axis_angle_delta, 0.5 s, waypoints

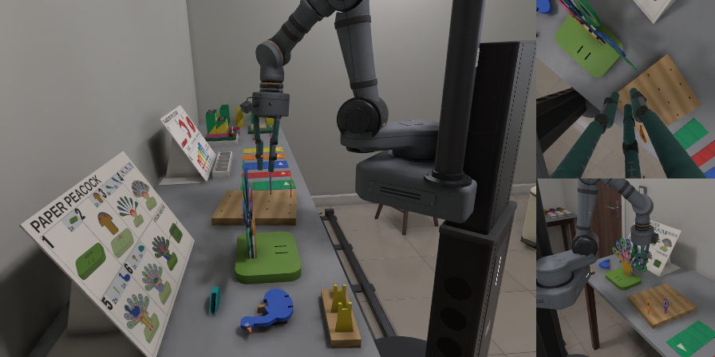R 392 220 184, -1 15 -99, 76 64 9, 26. Base. Camera -267 940 476, 64 -70 -32, -75 -66 -4

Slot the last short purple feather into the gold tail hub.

position: 12.4 -15.2 -4.9; rotation: -0.92 -0.05 -0.39 9.3
base: 0.0 0.0 0.0
